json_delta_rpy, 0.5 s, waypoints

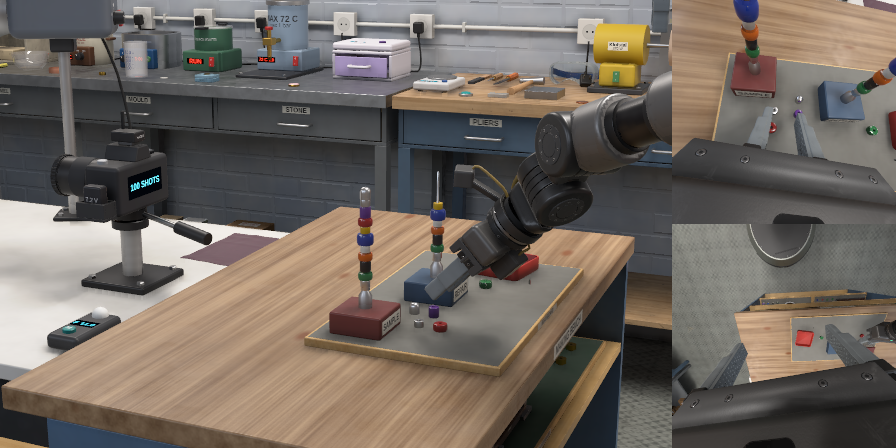R 449 -81 387, 0 0 -100, 0 100 0, 110. L 703 238 71, 67 -23 -71, -33 -94 0, 31. Camera 486 1609 517, 25 -94 -25, -97 -25 -1

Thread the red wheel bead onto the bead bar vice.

{"right": {"position": {"x": 0.5, "y": -0.4, "z": -0.3}}, "left": {"position": {"x": 0.8, "y": 12.6, "z": -22.0}, "rotation": {"roll": 0.0, "pitch": -0.2, "yaw": 0.1}}}
